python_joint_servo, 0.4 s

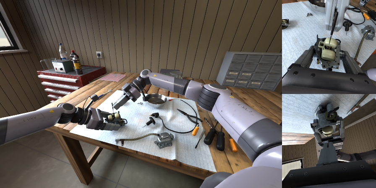R joints 88 37 -84 64 -40 72 108, 557 -130 122, -4 83 -55, -100 -3 2, 3. L joints 95 5 -117 58 -13 38 -76, 549 -106 41, 3 -82 -57, -100 -3 0, 81. Torso joints 370. Camera 139 -43 402, 78 -41 -47, -47 -88 0
right.servo_j([1.527, 0.646, -1.463, 1.115, -0.707, 1.260, 1.887])
right.gripper.move(0.003)
left.servo_j([1.663, 0.081, -2.040, 1.008, -0.234, 0.668, -1.327])
left.gripper.move(0.081)
torso.move(0.370)

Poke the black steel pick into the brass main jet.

right.servo_j([1.520, 0.645, -1.464, 1.111, -0.708, 1.257, 1.880])
right.gripper.move(0.005)
left.gripper.move(0.071)
